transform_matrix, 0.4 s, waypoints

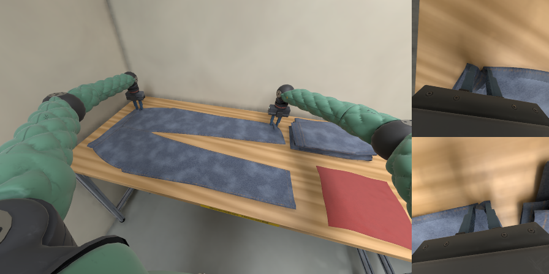R 1020 -101 815, 0 0 -100, 9 -100 0, 24. L 885 812 815, 0 1 -100, 30 -96 -1, 24. Base. Head 20 42. Camera 142 33 1415, 69 25 -68, 34 -94 0
right matrix: 0.996 0.093 -0.003 1.020 0.093 -0.996 -0.003 -0.101 -0.003 0.003 -1.000 0.815; gripper: 0.024
left matrix: 0.955 0.296 -0.005 0.885 0.296 -0.955 0.009 0.812 -0.002 -0.010 -1.000 0.815; gripper: 0.024
base: 0.000 0.000 0.000
head: 0.351 0.732

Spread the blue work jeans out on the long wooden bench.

right matrix: 0.995 0.098 0.008 1.020 0.098 -0.995 0.000 -0.095 0.008 0.001 -1.000 0.811; gripper: 0.012
left matrix: 0.952 0.307 0.000 0.888 0.307 -0.952 0.001 0.805 0.001 -0.001 -1.000 0.811; gripper: 0.012
head: 0.356 0.728
